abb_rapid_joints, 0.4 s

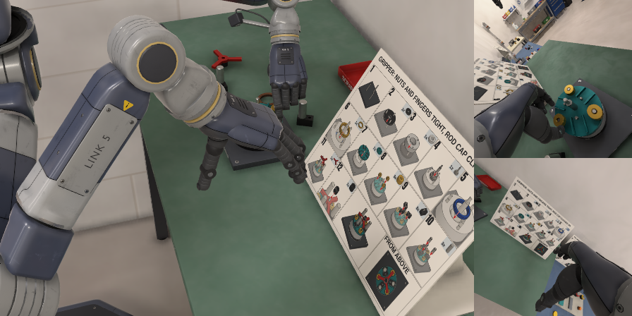R joints 90 71 -50 118 78 -99 15, 375 -380 327, 0 0 -100, 100 0 0, 96, tips 15 -12 123, 21 106 124, 4 106 125, -13 107 122, -28 104 102. L joints 15 71 -79 35 110 -79 -92, 576 66 85, -1 -3 -100, 26 97 -3, 30, tips 16 -15 124, 15 -76 125, 6 -44 74, -10 -40 66, -21 -39 60. Torso joints 656. Base. Camera 199 -974 865, 20 74 -64, 96 -28 -2
T_ROB_R: MoveAbsJ [90.2,70.9,-49.5,118.1,77.5,-98.6,14.9], vmax, fine, tool0;
T_ROB_R: g_MoveTo 96.0;
T_ROB_R: Set_thumb [15.0,-12.1,123.1];
T_ROB_R: Set_index [21.1,105.7,124.2];
T_ROB_R: Set_middle [4.0,106.3,125.3];
T_ROB_R: Set_ring [-12.5,106.7,121.6];
T_ROB_R: Set_little [-28.1,104.4,102.2];
T_ROB_L: MoveAbsJ [14.6,70.6,-79.0,34.9,109.6,-79.1,-92.3], vmax, fine, tool0;
T_ROB_L: g_MoveTo 29.7;
T_ROB_L: Set_thumb [15.8,-15.3,124.5];
T_ROB_L: Set_index [15.1,-76.4,125.2];
T_ROB_L: Set_middle [6.1,-43.5,73.9];
T_ROB_L: Set_ring [-10.1,-39.8,65.9];
T_ROB_L: Set_little [-21.4,-38.8,59.6];
Set_torso [656.5];
Set_base [0.0,0.0,0.0];

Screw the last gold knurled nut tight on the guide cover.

T_ROB_R: MoveAbsJ [90.4,70.6,-49.7,118.2,77.4,-98.5,14.7], vmax, fine, tool0;
T_ROB_R: Set_thumb [14.9,-12.0,123.1];
T_ROB_L: MoveAbsJ [13.2,70.3,-80.2,37.9,109.8,-72.9,-84.9], vmax, fine, tool0;
T_ROB_L: g_MoveTo 26.3;
T_ROB_L: Set_thumb [14.5,-19.3,123.6];
T_ROB_L: Set_index [15.2,-75.8,125.3];
T_ROB_L: Set_middle [5.8,-43.5,74.1];
T_ROB_L: Set_ring [-10.2,-40.1,65.5];
T_ROB_L: Set_little [-21.1,-38.8,59.5];
Set_torso [658.1];
Set_base [-0.1,0.0,0.0];
